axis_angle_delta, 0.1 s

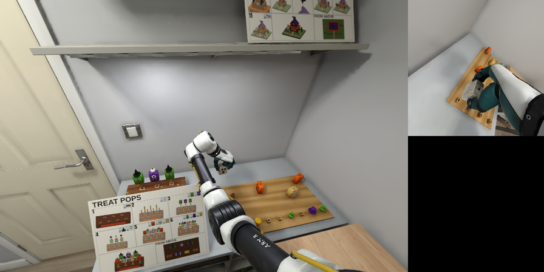R 556 -355 195, 0 0 -100, -12 -99 0, 42, tips 15 17 124, 24 73 125, 6 73 125, -10 43 56, -22 42 50. Base. Head -23 33. Camera 75 -39 759, 77 -33 -55, -40 -92 0

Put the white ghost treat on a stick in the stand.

position: 2.6 4.7 0.8; rotation: 0.01 0.02 -1.00 4.5; gripper: 2.7; thumb: 0.1 1.1 -0.1; index: 0.0 -0.6 -0.1; middle: -0.1 -0.6 -0.2; ring: 0.0 0.0 0.0; little: 0.0 0.0 0.0
base: 0.0 0.0 0.0
